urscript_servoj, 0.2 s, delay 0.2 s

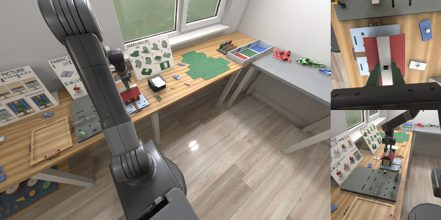R joints 10 42 81 0 57 -100, 565 -158 142, 0 0 -100, 100 0 0, 24. Torso joints 433. Base. Camera -106 -41 706, 51 -33 -80, -54 -84 0
servoj([0.1788, 0.7340, 1.4185, -0.0016, 0.9908, -1.7527])
rq_move(199)
set_torso([0.433])
set_base([0.000, 0.000, 0.0000])

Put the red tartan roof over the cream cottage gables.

servoj([0.1787, 0.7353, 1.4184, -0.0011, 0.9906, -1.7560])
rq_move(171)
set_base([0.000, 0.000, -0.0001])
